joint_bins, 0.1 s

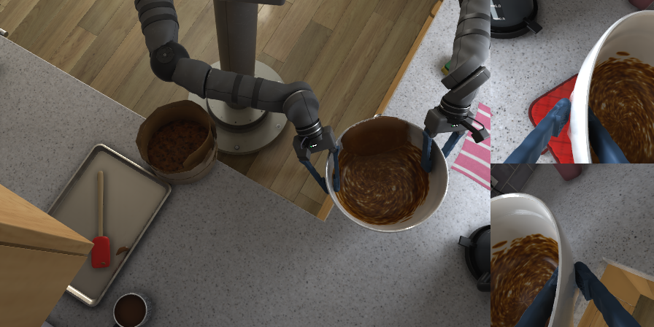R joints 82 -15 -85 67 56 -68 -74, 629 322 1033, 66 47 -59, 26 -88 -41, 5. L joints 112 88 -104 102 103 -75 -126, 556 565 1068, 58 3 -82, 25 -96 14, 6. Camera 883 115 2120, -26 -2 -97, -10 100 0

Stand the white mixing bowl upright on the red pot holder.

126 124 126 121 126 134 125 0 126 131 126 127 124 135 125 0
